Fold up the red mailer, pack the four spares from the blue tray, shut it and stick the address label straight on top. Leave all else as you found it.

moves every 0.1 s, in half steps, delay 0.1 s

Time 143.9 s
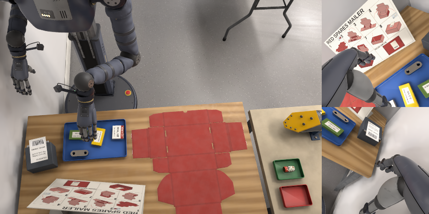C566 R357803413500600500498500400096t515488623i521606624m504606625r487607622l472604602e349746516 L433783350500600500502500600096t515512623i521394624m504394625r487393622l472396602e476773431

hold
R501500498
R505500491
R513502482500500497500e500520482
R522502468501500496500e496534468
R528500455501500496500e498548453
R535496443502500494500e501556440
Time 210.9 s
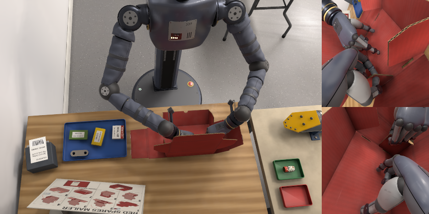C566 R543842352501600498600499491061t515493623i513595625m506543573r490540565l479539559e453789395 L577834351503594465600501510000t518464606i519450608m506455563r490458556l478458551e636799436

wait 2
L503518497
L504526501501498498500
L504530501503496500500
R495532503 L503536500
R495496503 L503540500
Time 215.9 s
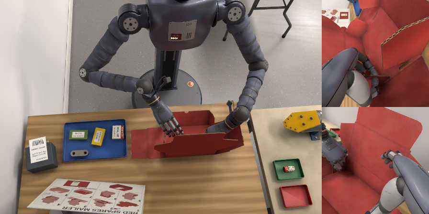C566 R527805363544589484538466414096t514465608i521629608m504624611r486624608l468617593e426796422 L577837351503593464599501512000t515464606i519450607m506454560r490457556l478458551e636800437

R494510508498510487500m500504498l501503496
R482520524492522469500e478526594
R477524536488528458500
R478524539486528454500 L504542508
R479528537488530456500
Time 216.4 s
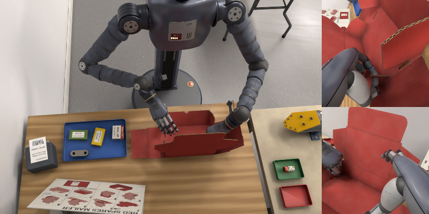C566 R524807367557578473519456412096t515464606i521630607m504630608r487630604l470624584e424801440 L577837351503593464599501512000t515464606i520450607m506454560r490457556l478458551e636799437

R481536531490528460500
R484546525492522467500
R491560513496514480500
R497566500
R502562488
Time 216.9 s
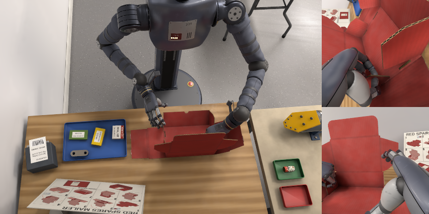C566 R519817375571553454485447416096t515464606i521630607m504630608r487630604l470624584e441811481 L577837351503593464599501512000t515464606i520450607m506454560r490457556l478458551e635800437

R503550481
R503528471503500500500
R505508463506500500500
R505494460510500501500
R505490460516500503500
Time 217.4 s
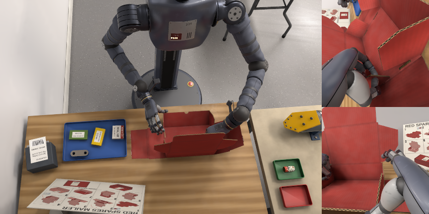C566 R520827371571553454484449416096t516463606i521630607m504630608r487630604l470624584e445814479 L577837351503593464599501512000t515464606i520450607m506454560r490457556l478458551e635800437

R505494457521500503500
R507504458527500502500
R513514464526500504500e475494424
R519520469523500504500e491498437
R523522473521500503500e503502447
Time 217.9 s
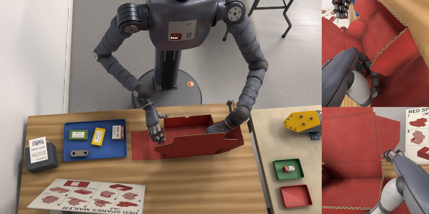C566 R521826362570562466485466407096t515463606i521630607m504630608r487630604l470624584e436812459 L577837351503593464599501512000t515465606i520450607m506454560r490457556l478458551e636800437

R524524478521500503500e508502454
R518528489524500502500e502498460
R510536498529500503500
R506542502534500503500
R504538501534500503500
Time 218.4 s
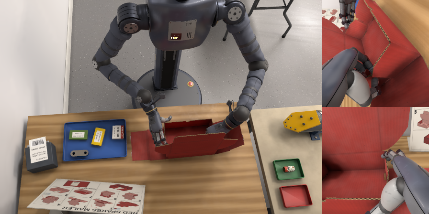C566 R524832359569569480485486402096t515463606i522630607m504633606r487630604l470624584e436812447 L577837351503593464599501512000t515465606i520450607m506454560r490457556l478458551e636800437

R503532500524500502500m501496504
Ri493498501m502494504
Ri490498502m502493505
Ri488497502m502492505
R501524498i487497502m503491505
